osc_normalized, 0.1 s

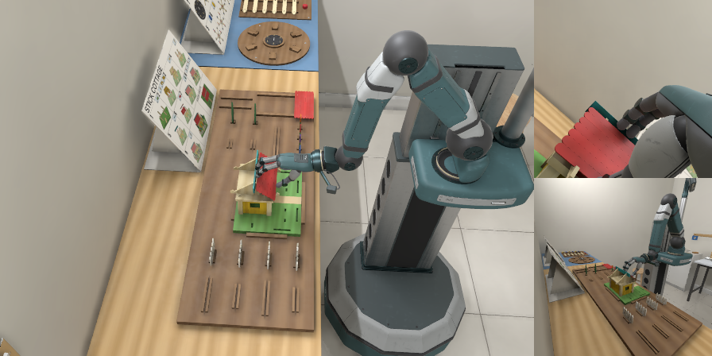R 80 -521 155, 0 -64 -77, 1 -77 64, 62, tips 15 8 125, 21 85 125, 4 85 125. Base. Camera 1013 -488 1258, -65 -3 -76, -5 100 1

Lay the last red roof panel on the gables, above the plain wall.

[0.000, 0.031, 0.037, 0.000, 0.000, 0.000, -0.27, -0.001, 0.009, 0.000, 0.000, 0.000, 0.000, 0.000, 0.000, 0.000, 0.000, 0.000, 0.000]
